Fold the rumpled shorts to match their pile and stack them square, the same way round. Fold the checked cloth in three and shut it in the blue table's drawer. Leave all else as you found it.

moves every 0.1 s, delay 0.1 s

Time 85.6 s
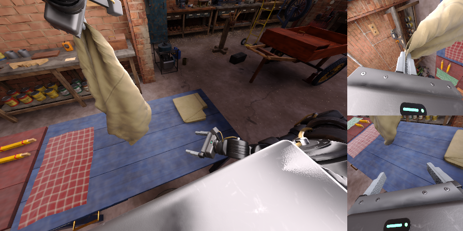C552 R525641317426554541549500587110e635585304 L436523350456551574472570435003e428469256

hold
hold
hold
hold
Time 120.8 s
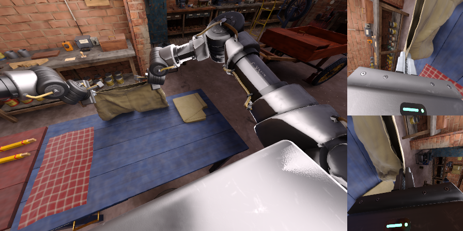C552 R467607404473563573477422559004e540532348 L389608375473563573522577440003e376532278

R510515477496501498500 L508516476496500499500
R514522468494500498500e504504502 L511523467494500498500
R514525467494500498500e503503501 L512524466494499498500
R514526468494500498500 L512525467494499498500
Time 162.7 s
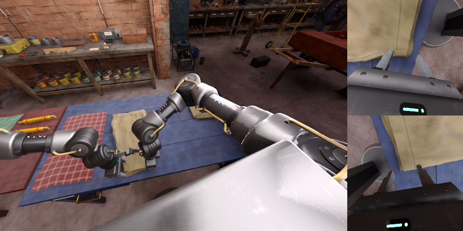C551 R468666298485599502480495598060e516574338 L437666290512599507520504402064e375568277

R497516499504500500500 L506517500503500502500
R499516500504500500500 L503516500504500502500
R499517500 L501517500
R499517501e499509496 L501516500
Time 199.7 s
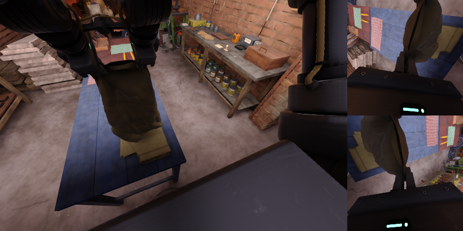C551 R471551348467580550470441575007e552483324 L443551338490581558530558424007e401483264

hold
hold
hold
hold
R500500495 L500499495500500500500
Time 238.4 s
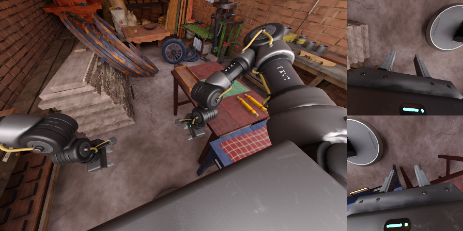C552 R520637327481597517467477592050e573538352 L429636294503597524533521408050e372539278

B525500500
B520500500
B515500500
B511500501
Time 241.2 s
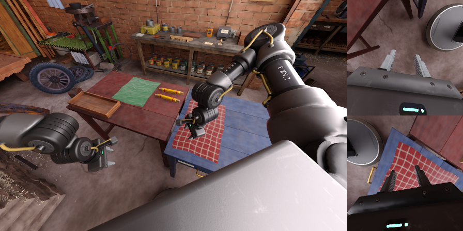C551 R520637328481597517467477591050e578538349 L429636295503597524533522408050e375539282

B515499415
B514499419
B514499421
B513499425
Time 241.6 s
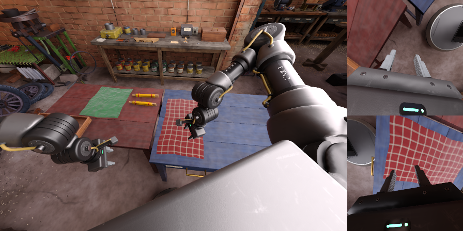C552 R520637327481597517467477591050e577538349 L429636295503597524533521408050e375539281

B513499429
B512499434
B511499439
B510499445
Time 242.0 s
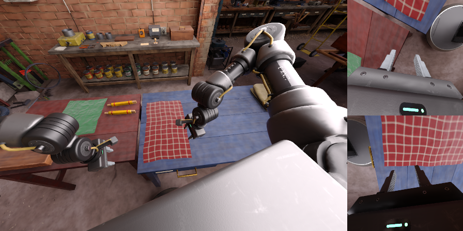C552 R520637327481597517467477592050e574538350 L429636295503597524533521408050e373539277

B509499451
L499500499 B508499457
R499500500 L499500499 B507500463
B505500470
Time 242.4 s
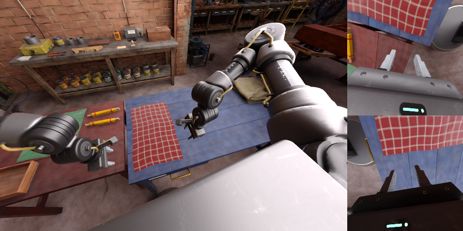C552 R520637327481597517467477591050e575538350 L429636295503597524533522408050e374539279

B504500476
B503500483
R499499499 L499499498 B502500490
L499500499e498497499
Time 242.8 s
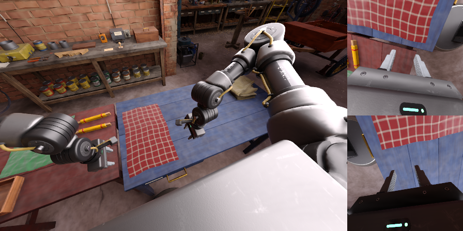C552 R520637328481597517467477591050e573538351 L429636295503597524533522408050e373539277

Le501497501
hold
hold
hold
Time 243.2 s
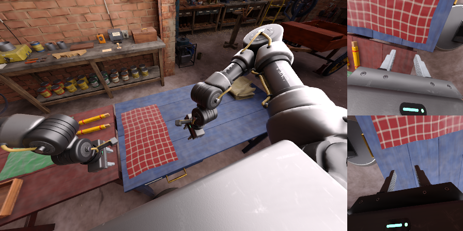C551 R520637328481597517467477591050e573539351 L429637295503597524533522408050e373539277

hold
R500500500
hold
hold
R498504497499500499500 L502504499499500500500
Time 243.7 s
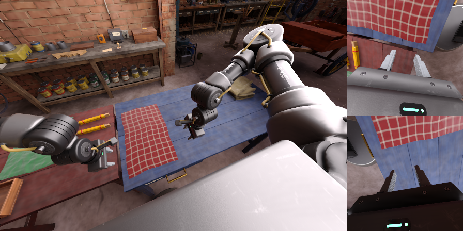C551 R520638328481597517467477591050e573539351 L429637295503597524533522408050e373539277

R495510494499500498497 L505510497498500500497
R491516491498500498500 L507516496497499501500
R488520489498500497500 L509521495496499501500
R486524487497500496500 L511524495495499501500
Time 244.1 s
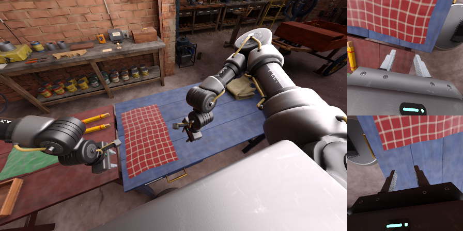C551 R516645324485598514466481592047e564544352 L432644293502598519534517408047e377544281

R485527485497499496500 L512527493495499501500
R484528484496499496500 L512528493495499501500
R484527484496500496497 L512527493494499501497
R484527484497500495500 L513527493494499501500
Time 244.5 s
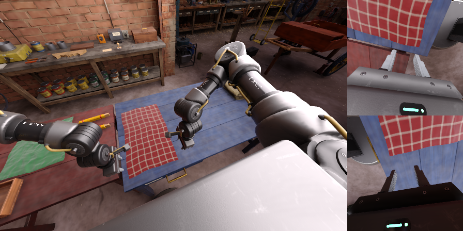C551 R509656317491599509464489593044e550554352 L437656290500599511535510407044e384554287

R485527484497500495500e466522494 L513527493495499501500e519521511
R486526485497499496500e472521493 L512525493495499501500
R488522487497499497500e479519493 L510522494496499501500
R491517489498500497500e482515494 L509517495496499501500
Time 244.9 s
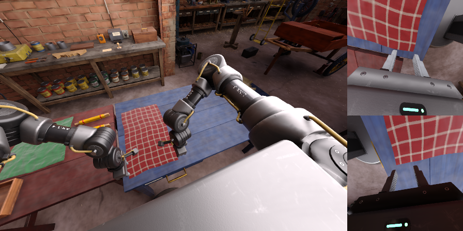C551 R504667311497600504463495593044e538563349 L442666287499600504537505407044e391563291

R493512493499500498497 L506512497497500500497
R496507496499500499500 L503506498499500500500
L501502499
hold
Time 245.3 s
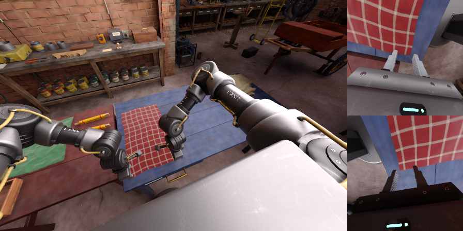C551 R502669310499600503463496593041e535566348 L443669287498600503537503407041e393566291

hold
hold
hold
R499502500 L499503500
R499506501 L499506500
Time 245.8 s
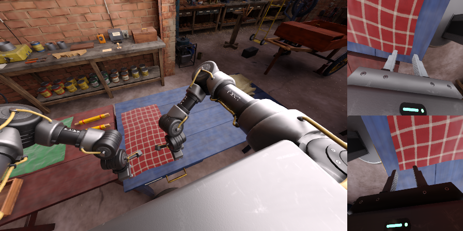C551 R502669310498600503463496593041e535566348 L443669287498600503537503407041e393566291

R499510502 L499510501
R499512502 L499513501
R499514503 L500515501
R498516503e506517498 L500516502
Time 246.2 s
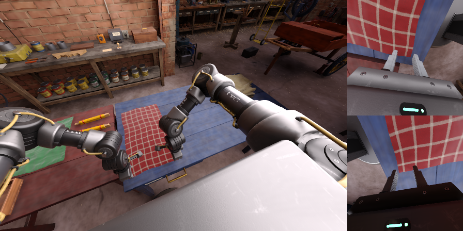C551 R502674311499600503463496593041e536570347 L443674287498600502537503407041e393570290

R498515502e507519497 L500516502
R499514502e508518497 L499515501e496517493
R499511502 L500511501e495516492
R499507501 L500507500e496512494
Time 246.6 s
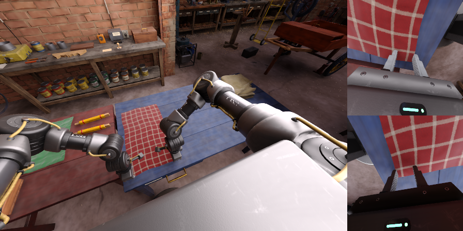C552 R501681312499600503463496593041e538577346 L442680288498600502537503407041e392577288

R499503500 L500504500e498507497
hold
hold
hold
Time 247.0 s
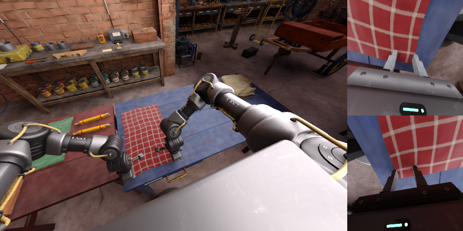C551 R501680312499600503463497593041e538577346 L442681288498600503537503407041e391578287

R500503500501500501495 L500502500500500500495
hold
hold
hold
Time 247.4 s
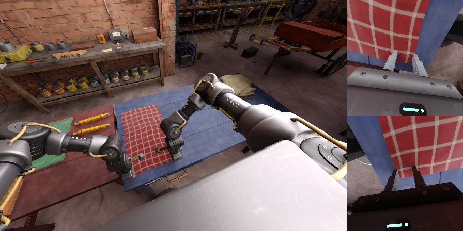C551 R501680312498600503463496593036e538577347 L443681288499600502537503407036e391578288

R499503501500500500494 L499502501500500500494
hold
hold
hold
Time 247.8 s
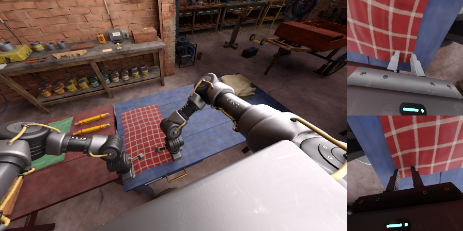C551 R501680312498600503463497593030e538577347 L442681288499600502537502407030e391578287

R500502502501501500494 L499502500501500501494
hold
L499502500500500500500
R500502501
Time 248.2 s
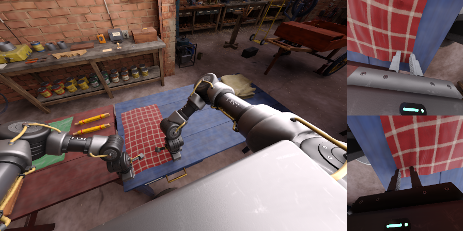C551 R501680312499600503463497593024e538577346 L443681288499600502537503407024e391578287

R500502501500500500493 L499502500500500500494
hold
hold
hold
R500502501501500500494 L499502501500499501493
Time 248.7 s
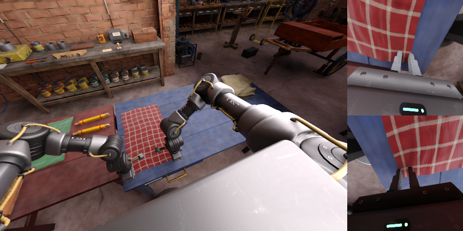C551 R501680312499600503463497593018e538577346 L442681288499600502536503407018e391578287

hold
L500502501500500500500
hold
R500502501500500500496 L499502501500500500496
